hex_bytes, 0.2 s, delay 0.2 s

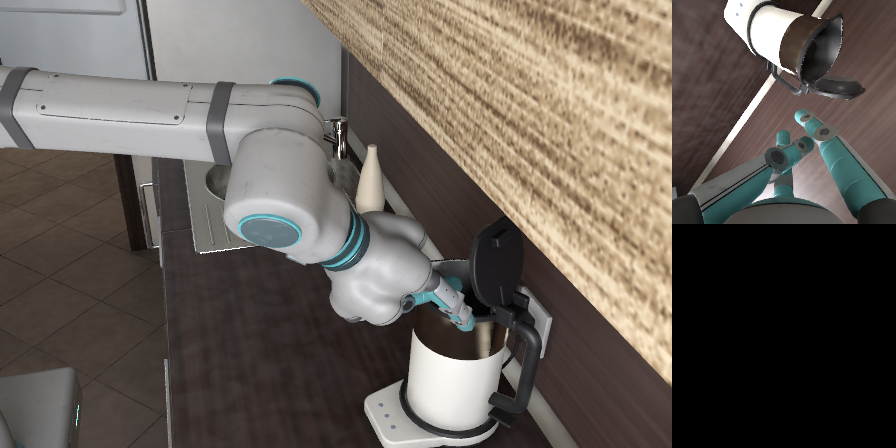R 120 466 578, 60 73 34, 66 -69 31, 40, tips 0 36 158, 21 18 189, -24 13 190. Camera 1685, 0 52 86, 100 -1 0

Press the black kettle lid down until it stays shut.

8057FE804800800800C82800800800800800800800800800
